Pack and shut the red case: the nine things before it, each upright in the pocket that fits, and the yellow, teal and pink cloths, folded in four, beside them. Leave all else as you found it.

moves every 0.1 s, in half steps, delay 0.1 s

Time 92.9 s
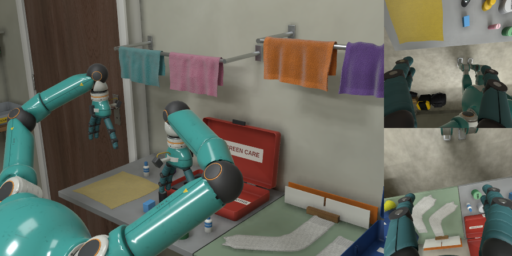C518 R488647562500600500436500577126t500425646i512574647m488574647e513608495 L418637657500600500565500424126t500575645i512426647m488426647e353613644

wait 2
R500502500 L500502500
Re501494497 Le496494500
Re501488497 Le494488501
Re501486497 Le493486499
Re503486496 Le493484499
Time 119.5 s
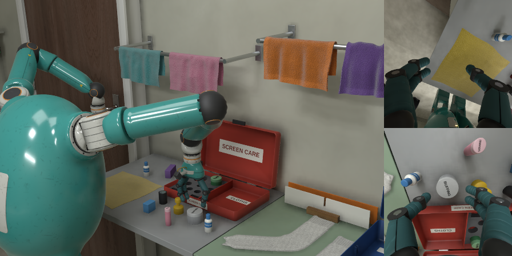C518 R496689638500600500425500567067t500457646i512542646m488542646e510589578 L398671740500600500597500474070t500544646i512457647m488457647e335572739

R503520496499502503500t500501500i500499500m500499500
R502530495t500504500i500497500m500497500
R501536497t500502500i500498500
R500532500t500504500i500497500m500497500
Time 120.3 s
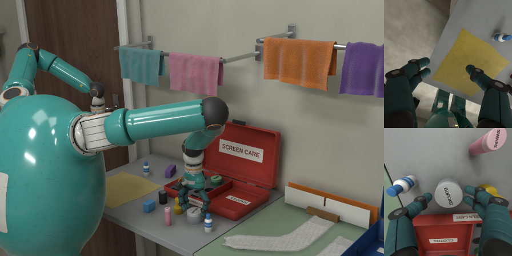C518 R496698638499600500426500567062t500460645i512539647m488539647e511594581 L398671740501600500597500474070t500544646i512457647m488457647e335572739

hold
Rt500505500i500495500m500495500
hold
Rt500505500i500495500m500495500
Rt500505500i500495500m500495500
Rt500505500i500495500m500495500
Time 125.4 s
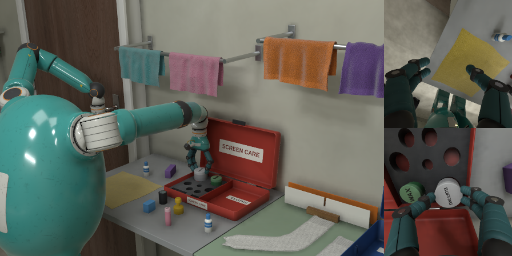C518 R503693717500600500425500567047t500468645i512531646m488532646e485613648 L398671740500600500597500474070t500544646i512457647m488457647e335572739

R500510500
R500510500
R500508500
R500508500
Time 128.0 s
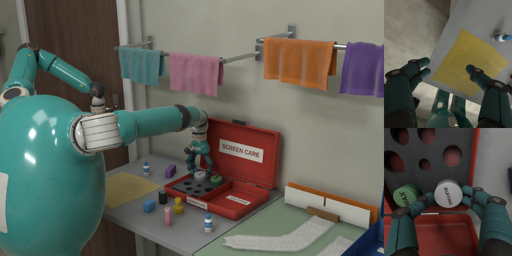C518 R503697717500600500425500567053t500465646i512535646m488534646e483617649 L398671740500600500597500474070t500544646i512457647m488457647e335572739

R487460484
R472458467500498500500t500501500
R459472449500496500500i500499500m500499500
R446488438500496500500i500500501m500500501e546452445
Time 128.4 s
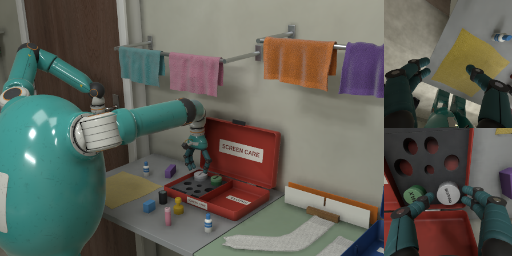C518 R500690714501600500425500566053t500465646i512535646m488534646e490609643 L398671740501600500597500474070t500544646i512457647m488457647e335572739

R441496431501496502500t500504499i500497500m500497500e537456450
R439496432499494503500t500502500i500497500
R439496432498494501500t500503499
R440500430498494501500t500501500i500497500m500498500
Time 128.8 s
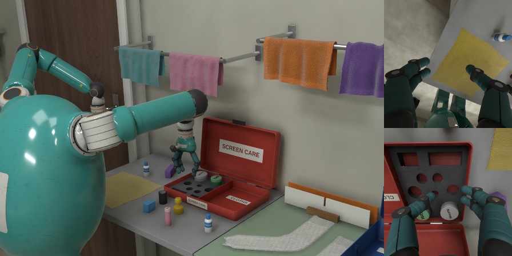C518 R488688700501600501423500564048t500467645i512533647m488533647e499599632 L398670740501600500597499474070t500544646i512457647m488457647e335572739

R441498431t500503500m500498500e515474468
R440496434499496503500t500502501i500497500m500498500e511474474
R441498431498494501500t500502500m500498500e509480478
R442502433500494500500e508486480
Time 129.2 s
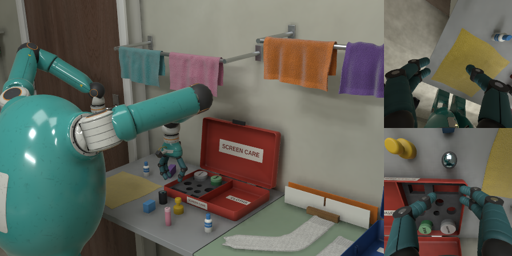C518 R477687687501600501421500561044t500469645i512531647m488531647e502594625 L398671739500600500597500474070t500544646i512457647m488457647e335572739

R444508434500496500500e505492484
R443518432498496501500e503502492
R445520436498496501500i500499500m500499500e501506497
R449522443498496501500e502510504
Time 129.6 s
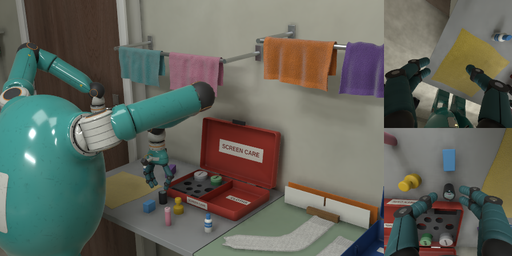C518 R462689670501600501419500558041t500471645i512529647m488529647e504592622 L398670740501600500597500474070t500544646i512457647m488457647e335572739

R462516456
R477510471
R489504488
hold
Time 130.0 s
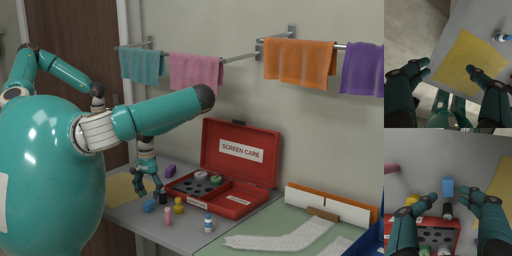C518 R454692661500600500418500557040t500471645i512528647m488529647e504594622 L398671740500600500597500474070t500544646i512457647m488457647e335572739

hold
hold
R501508502t500501500i500498500m500499500
R501516502501502502500t500505499i500496499m500496499
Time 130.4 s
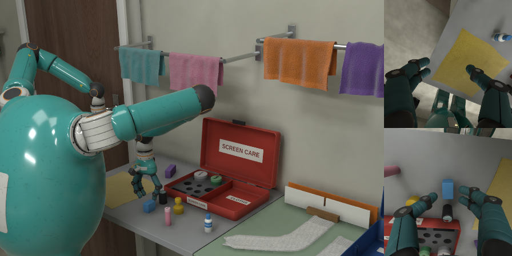C518 R454693660500600500418500557040t500471645i512528647m488528647e504594622 L398671740500600500597500474070t500544646i512457647m488457647e335572739

R501524502501504502500t500500501i500499500m500499500
R498528501500504500500t500503500i500497500m500497500
R498526501t500501501i500499501
R501520502t500503500i500498500
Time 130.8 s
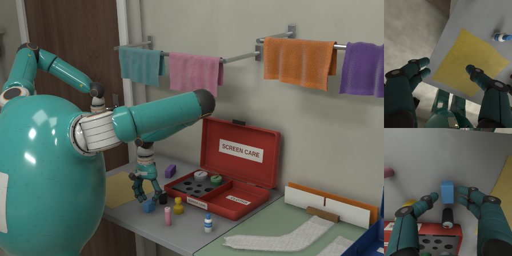C518 R453698660500600500419500558035t500473645i512525646m488526646e504598623 L398671739500600500597500474070t500544646i512457647m488457647e335572739

R500510500t500500501i500499500m500501500
Rt500499500m500500501
Rt500499500
Rm500499500
Rt500505500i500496500m500495500
Ri500495500m500494500
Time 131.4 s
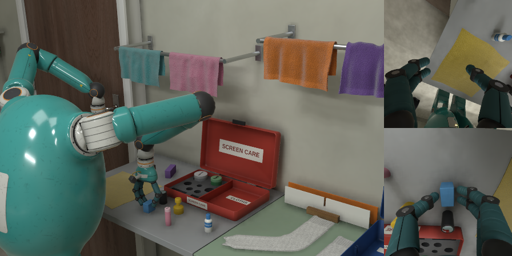C518 R453700660500600500419500558034t500474646i512524647m488525647e504600624 L398671740500600500597500474070t500544646i512457647m488457647e335572739

Rt500505500i500495500m500494500
Rt500505500i500495500m500494500
Rt500503500i500495500m500494500
Rt500503499i500498499m500498499
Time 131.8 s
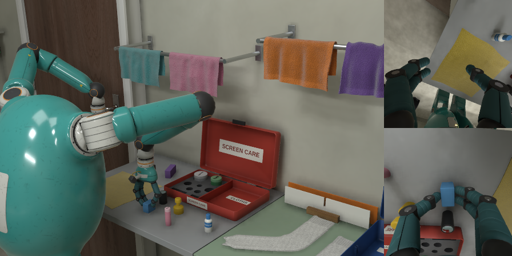C518 R453700660500600500419500558024t500478646i512520647m488520647e504600624 L398671740500600500597500474070t500544646i512457647m488457647e335572739

Rt500507497i500496498m500495498
Rt500512495i500493497m500492496
hold
Rt500511496i500492497m500491497
hold
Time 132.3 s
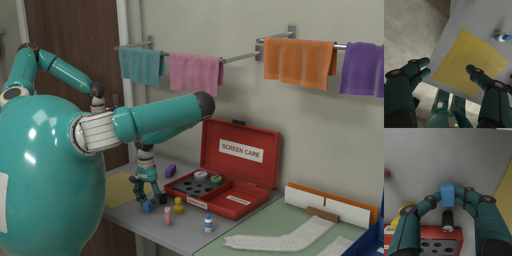C518 R453700660500600500419500558021t500480645i512519646m488518647e504600624 L398671740500600500597500474070t500544646i512457647m488457647e335572739

hold
R500488500500506500500
R500472500500512500500
R504450503500520500500
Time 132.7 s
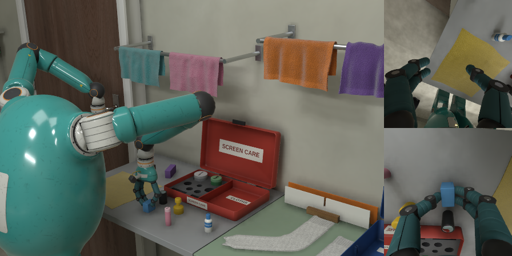C518 R453699660500600500420500560021t500480645i512519646m488518647e504599624 L398671740500600500597500474070t500544646i512457647m488457647e335572739

R508436503498528501500e502452481
R515446503498532501500
R523468506500534500500
R530484510500536500500
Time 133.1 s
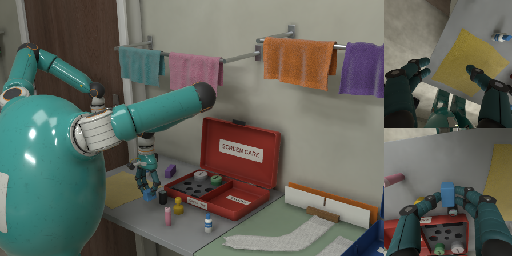C518 R455688661500600500433500574021t500480645i512519646m488518647e504591620 L398671739500600500597500474070t500544646i512457647m488457647e335572739

R533490512500536500500
R536496513500536500500
R538500512500536500500
R538500512500536500500
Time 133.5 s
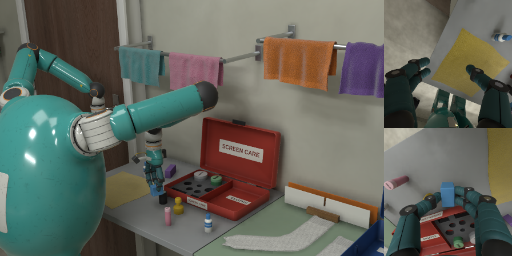C518 R462685664500600500455500589021t500480645i512519646m488518647e506590615 L398671739500600500597500474070t500544646i512457647m488457647e335572739

R538500512500536500500
R538500512500536500500e502496490
R538500512500536500500
R538498512500534500500
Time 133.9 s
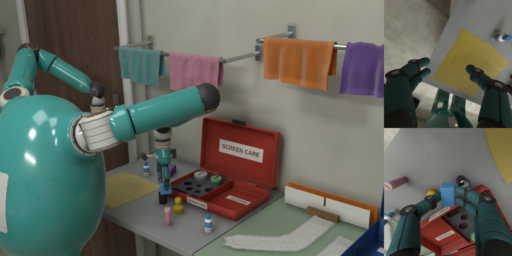C518 R469685666499600500478500598021t500480645i512519646m488518647e507590612 L398671739500600500597500474070t500544646i512457647m488457647e335572739

R538500512500536500500
R539500514500536500500
R538500512500536500500
R538498512499536498500
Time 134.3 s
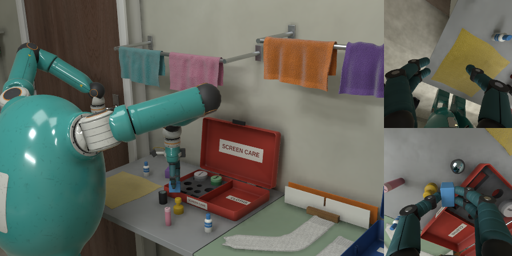C518 R479685669499600500509500600021t500480645i512519646m488518647e508591610 L398671739500600500597500474070t500544646i512457647m488457647e335572739

R538498512499536498500
R536500513500534500500
R538500512502534499500e499498498
R538500512502536499500e500498500
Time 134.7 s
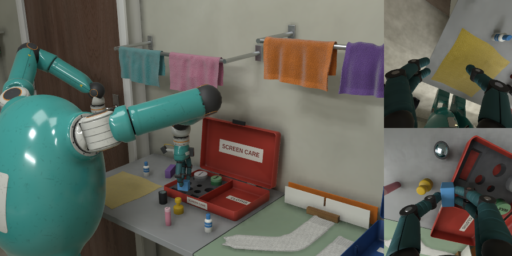C518 R486685671500600500532500595021t500480645i512519646m488518647e508592609 L398671740500600500597500474070t500544646i512457647m488457647e335572739

R535504511500536500500e501502502
R527524509500534500500
R521534510500530500500
R511538504500520500500
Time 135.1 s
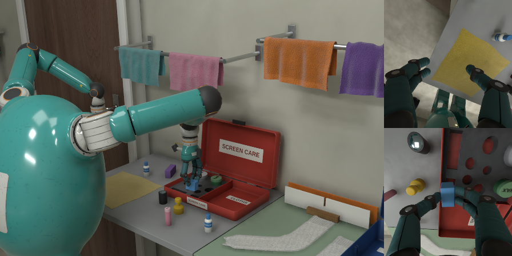C518 R494687674500600500559500581021t500480645i512519646m488518647e508593610 L398671740500600500597500474070t500544646i512457647m488457647e335572739

R503530501502512499500
R500516500
hold
hold
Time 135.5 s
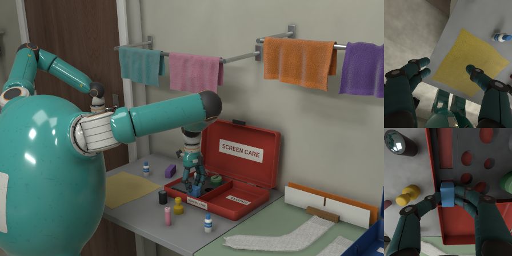C518 R496693675500600501567499574021t500480645i512519646m488518647e508597611 L398671740500600500597500474070t500544646i512457647m488457647e335572739

R500502500
hold
R499504503
R499506503
R499506503
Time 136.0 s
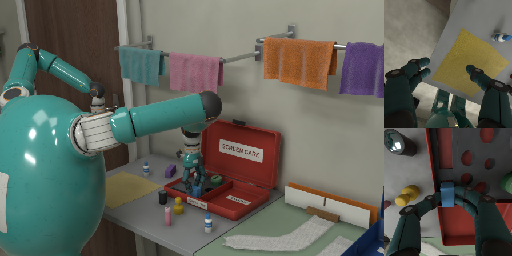C518 R496694675500600501567499574021t500480645i512519646m488518647e508597612 L398671740500600500597500474070t500544646i512457647m488457647e335572739

R500506500
R500508500
R500508500
R500508500
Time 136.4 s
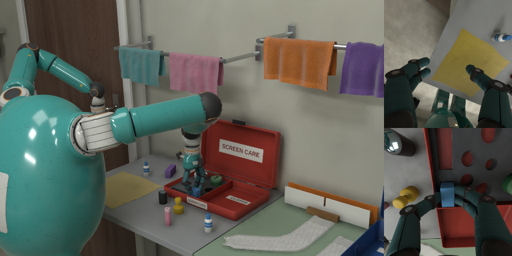C518 R496695675500600501567499574021t500480645i512519646m488518647e508598612 L398671739500600500597500474070t500544646i512457647m488457647e335572739

R500508500
R500508500
hold
R500502500498500501500
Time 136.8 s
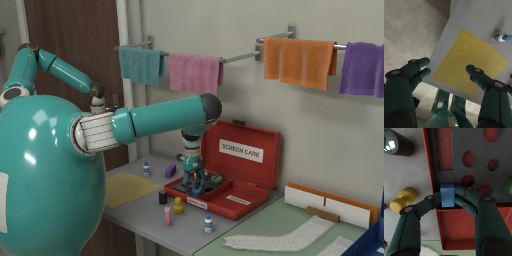C518 R496697675500600501567499574021t500480645i512519646m488519647e508599613 L398671740500600500597500474070t500544646i512457647m488457647e335572739

hold
hold
R500500500t500508498i500494499m500493498
R500498500t500503499i500498499m500497499
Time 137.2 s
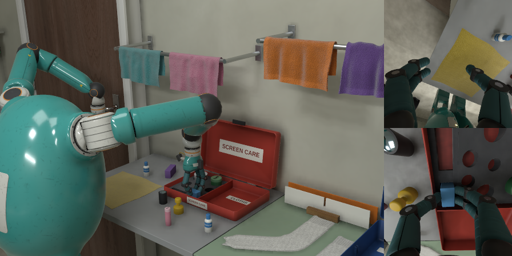C518 R496697675500600500567500574021t500481645i512519646m488519647e508599613 L398671740500600500597500474070t500544646i512457647m488457647e335572739

Rt500499500i500501500m500501500
Rt500498500i500502500m500502500
Rt500497500i500502500m500502500
hold
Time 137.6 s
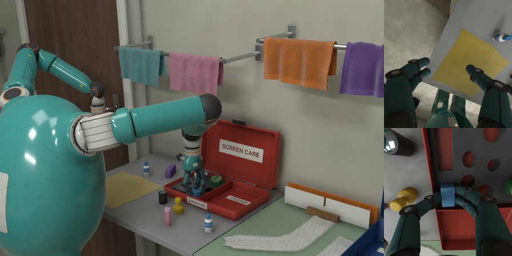C518 R496697675500600500567500574024t500480645i512521647m488520647e508599613 L398671740500600500597500474070t500544646i512457647m488457647e335572739

hold
R500500500
Rt500498501
hold
Rt500498500
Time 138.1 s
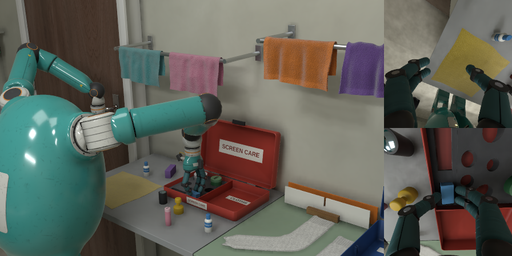C518 R496697675500600500567500574027t500478645i512522646m488522647e508599613 L398671740500600500597500474070t500544646i512457647m488457647e335572739

R500498500t500497500m500501500
R500488500t500497500
R498474501t500496500i500502500m500502500
R494466501500492500500t500498500m500503500
R487466500500484500500i500503500e496474497
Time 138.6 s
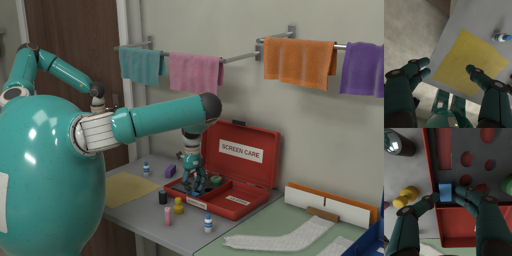C518 R496694675500600500567500574030t500475645i512522646m488523647e508598612 L398671740500600500597500474070t500544646i512457647m488457647e335572739

R482478500500474500500
R480490501500468500500t500499500i500502500m500502499
R478500500500466500500
R478498500500464500500t500498500i500502500m500502500
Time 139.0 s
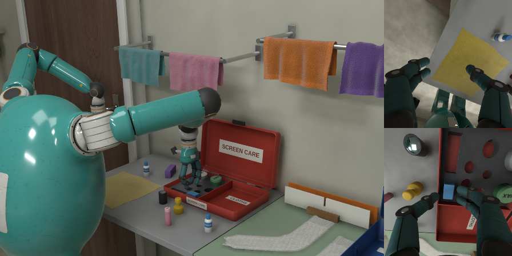C518 R492689675500600500553500585034t500474645i512525647m488525647e508594612 L398671739500600500597500474070t500544646i512457647m488457647e335572739

R477498498500464500500i500501500
R477498498500466500500i500501500
R478498500500466500500i500501500
R476500501500464500500t500499500m500501500e496494511
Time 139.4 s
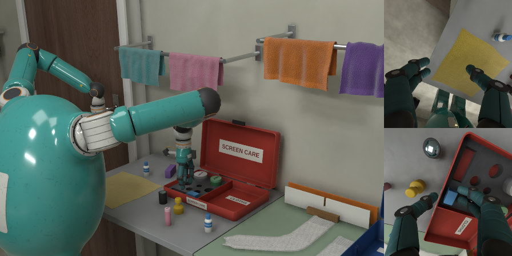C518 R488689675500600500531500595037t500472645i512526647m488527647e508594613 L398671740500600500597500474070t500544646i512457647m488457647e335572739

R476500501500464500500i500501500
R476498501500466500500t500499500i500501500
R478496500500466500500i500501500m500501500
R477498498500466500500t500499500i500502500m500501500
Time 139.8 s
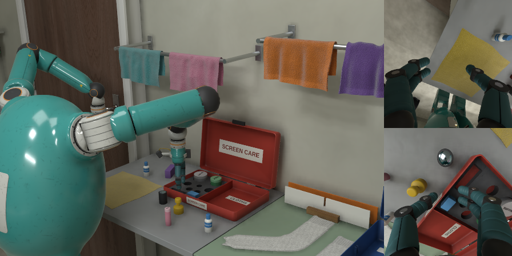C518 R482689675500600500502500600039t500471645i512527647m488528647e507594615 L398671740500600500597500474070t500544646i512457647m488457647e335572739

R477500498500464500500m500501500
R478500500500464500500t500498500m500502500
R476498501500466500500
R476498501500466500500i500501500
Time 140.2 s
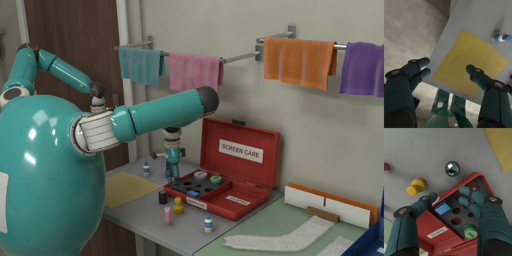C518 R478688675500600500478500598041t500470645i512529647m488528647e506594616 L398671739500600500597500474070t500544646i512457647m488457647e335572739

R476498501500464500500e493494513
R478498500498464501500t500499500i500501500m500501500
R478498500500466500500i500501500
R475502499500466500500
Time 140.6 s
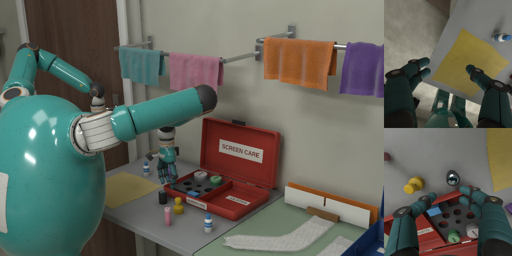C518 R472688675500600500450500587044t500469645i512530647m488530647e505593619 L398670740501600500597500474070t500544646i512457647m488457647e335572739

R477506498500466500500
R481510498500470500500
R486512498500478500500
R490510498500486500500
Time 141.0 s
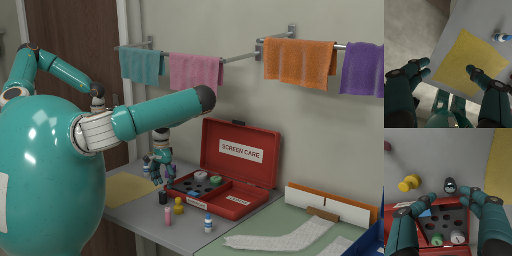C518 R467689675500600500430500572045t500468645i512530647m488530647e504594621 L398671740500600500597500474070t500544646i512457647m488457647e335572739

hold
R500502500
hold
hold
hold
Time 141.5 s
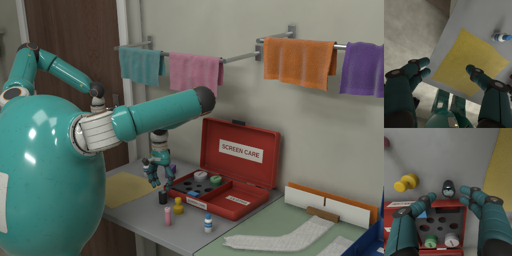C518 R466690675500600500426500567045t500468645i512530647m488530647e504595622 L398671740500600500597500474070t500544646i512457647m488457647e335572739

R501504502
R501510502m500499500
R504518503t500503499i500497499m500497499
R504522504t500503500i500497500m500497500
R502524504500498500500t500502500i500498500m500498500
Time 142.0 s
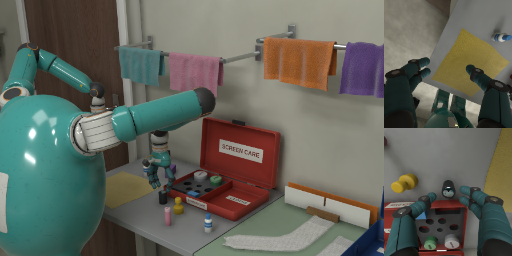C518 R466692675500600500426500567044t500469645i512530646m488530647e504597623 L398671740500600500597500474070t500544646i512457647m488457647e335572739

R500524500t500505499i500496499m500496499e496510511
R500520500500500500500t500501500i500499500m500499500
R500516500t500504499i500496499m500496499
Rt500500501i500500501m500500501
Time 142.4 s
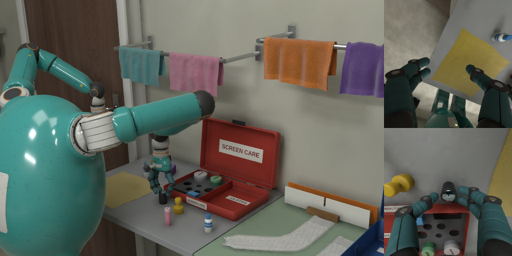C518 R466698676500600500425500567036t500473644i512526646m488526646e503599624 L398671739500600500597500474070t500544646i512457647m488457647e335572739

Rt500504500i500497500m500497500
Rt500498501i500501501m500501501
hold
Rt500503500i500497500m500496500
Rt500504500i500495500m500495500
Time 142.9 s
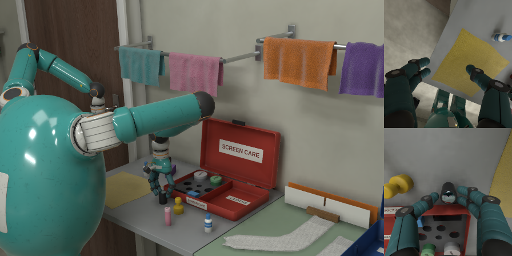C518 R466698676500600500426500567035t500473645i512526647m488525647e503600625 L398671740500600500597500474070t500544646i512457647m488457647e335572739

Rt500504500i500495500m500495500
Rt500504500i500495500m500495500
Rt500499500i500495500m500495500
Rt500500501i500499500m500499500
Rt500504499i500498499m500498499
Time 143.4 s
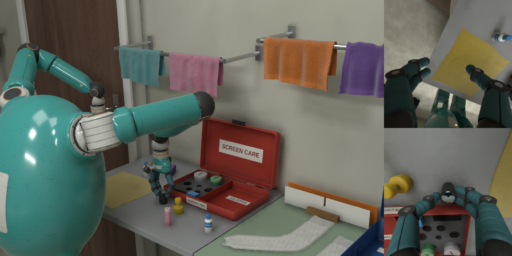C518 R466698676500600500426500567026t500477645i512521647m488520647e503600625 L398671740500600500597500474070t500544646i512457647m488457647e335572739

Rt500509497i500496498m500496498
Rt500510497i500494498m500494498
hold
Ri500493498m500493498
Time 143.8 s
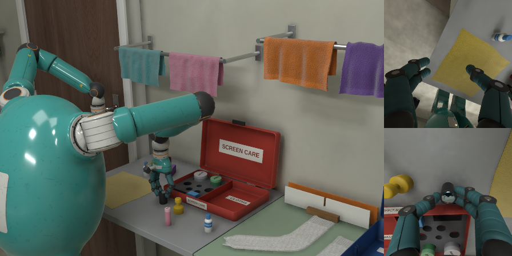C518 R466698676500600500426500567024t500478645i512520647m488519647e503600625 L398671740500600500597500474070t500544646i512457647m488457647e335572739

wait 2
R500490500
R500476500
R501454502
R504438504
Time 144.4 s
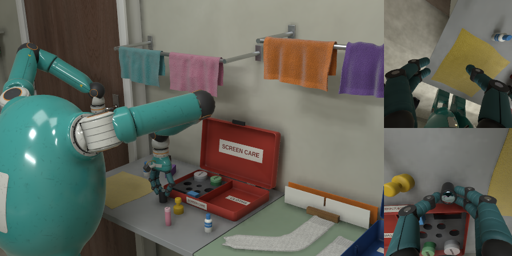C518 R466697676500600500426500567024t500478645i512520647m488519647e504599624 L398671740500600500597500474070t500544646i512457647m488457647e335572739

R515444521
R529458539
R540480552e490494516
R544494561
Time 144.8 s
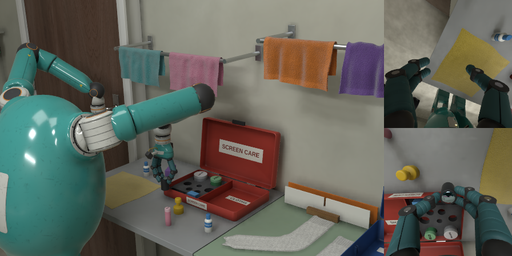C518 R470685680500600500426500567024t500478645i512520647m488519647e503593623 L398671739501600500597500474070t500544646i512457647m488457647e335572739

R545502562
R547504561
R548506563
R546510560
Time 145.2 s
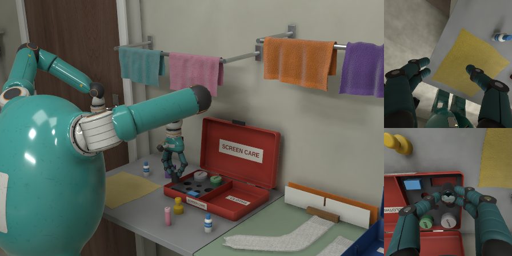C518 R478684692500600499426500567024t500478645i512520647m488519647e501596629 L398671740500600500597500474070t500544646i512457647m488457647e335572739

R543518554e478526536
R536526545
R522528525
R506526508
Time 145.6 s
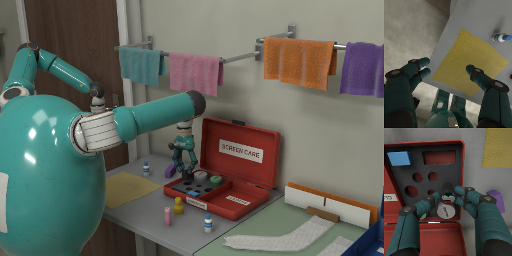C518 R489688705499600499426500567024t500478645i512520647m488519647e496603636 L398671740501600500597500474070t500544646i512457647m488457647e335572739

R501514502
hold
R500500500502500499500
hold
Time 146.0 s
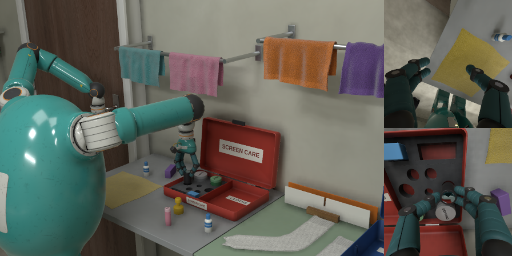C518 R490692706500600500426500567024t500478645i512520647m488519647e495605637 L398671739500600500597500474070t500544646i512457647m488457647e335572739

hold
hold
R500502500
R500504500
R500508500
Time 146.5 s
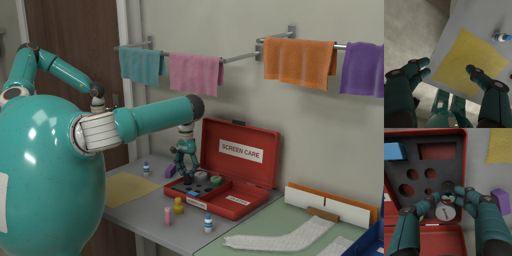C518 R490692706500600500426500567024t500478645i512520647m488519647e495605637 L398671740500600500597500474070t500544646i512457647m488457647e335572739

R500510500
R499512498
R499512498
R500512500
